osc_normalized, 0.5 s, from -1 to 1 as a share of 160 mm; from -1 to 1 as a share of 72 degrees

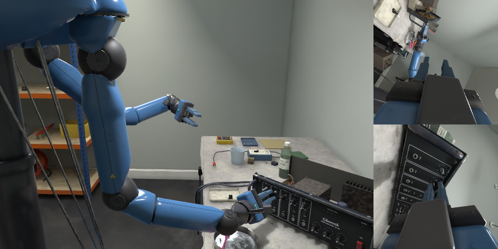R 553 -412 863, 100 0 -1, 0 61 80, 13. L 606 3 1038, -17 -97 -17, 27 -21 94, 34. Base. Camera -277 -909 1393, 65 71 -28, 74 -67 0

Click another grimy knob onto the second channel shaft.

[0.051, 0.002, 0.001, 0.000, -0.004, -0.008, 1.00, 0.000, 0.000, 0.000, 0.000, 0.000, 0.000, 0.27, 0.000, 0.001, 0.001]
